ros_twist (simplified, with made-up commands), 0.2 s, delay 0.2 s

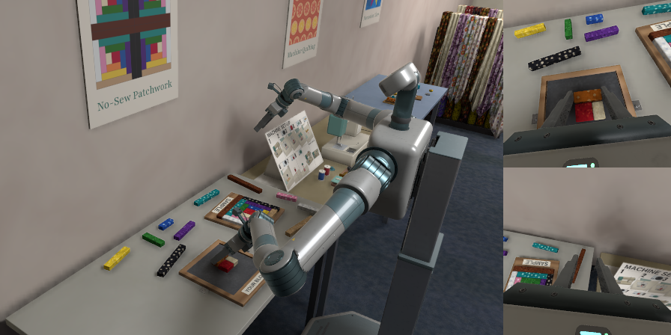R 695 -237 313, 57 0 -82, -1 -100 0, 45. L 519 365 44, 60 -4 -80, -6 -100 0, 69. Base. Camera -167 1520 1106, 40 -79 -46, -87 -48 7

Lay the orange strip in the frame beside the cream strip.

right_twist: {linear: {x: 0.000, y: 0.000, z: 0.000}, angular: {x: 0.00, y: 0.00, z: 0.00}}
right_gripper: {position: 0.045}
left_twist: {linear: {x: 0.000, y: 0.000, z: 0.000}, angular: {x: 0.00, y: 0.00, z: 0.00}}
left_gripper: {position: 0.064}
cmd_vel: {linear: {x: 0.000, y: 0.000}, angular: {z: 0.00}}
